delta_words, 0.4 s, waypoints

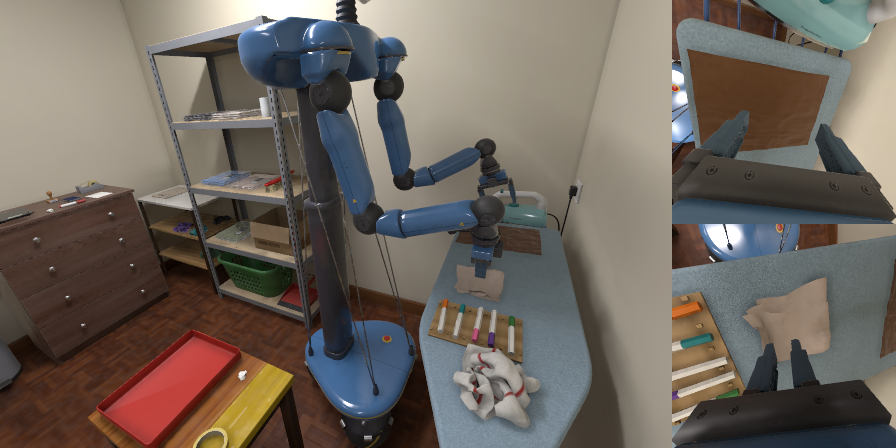R 383 513 745, 15 95 26, 48 -30 83, 22. L 617 461 1130, 29 94 -17, 82 -33 -47, 94. Base. Camera 1476, -3 41 91, 100 8 0

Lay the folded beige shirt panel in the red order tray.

R right 15 up 8 away 36 tipnear 10 tipleft 6 close 1 L right 0
